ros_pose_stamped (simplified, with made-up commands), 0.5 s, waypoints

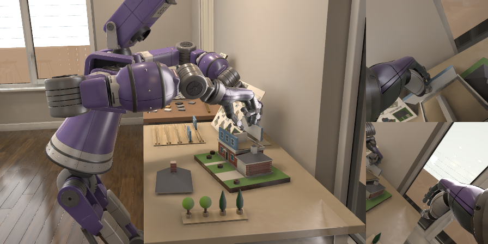R 419 -408 316, 40 15 -91, 85 31 42, 18, tips 15 30 125, 24 63 125, 6 63 125, -10 41 66. L 585 86 167, -1 3 -100, -99 -13 1, 5, tips 14 -36 124, 24 -56 124, 6 -55 125, -10 -43 56. Base. Camera 150 -1354 592, 10 96 -27, 99 -11 -2
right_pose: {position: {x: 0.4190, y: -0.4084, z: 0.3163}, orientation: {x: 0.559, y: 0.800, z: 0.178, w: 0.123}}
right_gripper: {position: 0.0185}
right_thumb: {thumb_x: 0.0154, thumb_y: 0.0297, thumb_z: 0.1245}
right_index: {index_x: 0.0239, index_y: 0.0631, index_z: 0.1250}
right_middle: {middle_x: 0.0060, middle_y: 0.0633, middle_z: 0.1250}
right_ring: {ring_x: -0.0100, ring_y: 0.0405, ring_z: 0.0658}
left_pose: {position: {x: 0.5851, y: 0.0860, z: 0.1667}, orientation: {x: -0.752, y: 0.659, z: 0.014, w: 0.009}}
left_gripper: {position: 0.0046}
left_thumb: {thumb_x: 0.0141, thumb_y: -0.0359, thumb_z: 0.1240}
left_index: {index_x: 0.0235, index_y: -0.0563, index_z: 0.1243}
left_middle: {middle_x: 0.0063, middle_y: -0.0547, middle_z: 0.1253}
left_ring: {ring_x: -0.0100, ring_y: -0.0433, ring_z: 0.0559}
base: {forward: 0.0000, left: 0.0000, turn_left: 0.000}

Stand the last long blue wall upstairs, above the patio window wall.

right_thumb: {thumb_x: 0.0154, thumb_y: 0.0294, thumb_z: 0.1243}
right_index: {index_x: 0.0239, index_y: 0.0625, index_z: 0.1250}
right_middle: {middle_x: 0.0060, middle_y: 0.0632, middle_z: 0.1249}
right_ring: {ring_x: -0.0100, ring_y: 0.0405, ring_z: 0.0659}
left_pose: {position: {x: 0.5875, y: 0.0848, z: 0.1569}, orientation: {x: -0.755, y: 0.655, z: 0.019, w: 0.005}}
left_gripper: {position: 0.0000}
left_thumb: {thumb_x: 0.0141, thumb_y: -0.0439, thumb_z: 0.1220}
left_index: {index_x: 0.0232, index_y: -0.0545, index_z: 0.1236}
left_middle: {middle_x: 0.0060, middle_y: -0.0505, middle_z: 0.1233}
left_ring: {ring_x: -0.0099, ring_y: -0.0435, ring_z: 0.0556}
base: {forward: 0.0000, left: 0.0001, turn_left: 0.000}
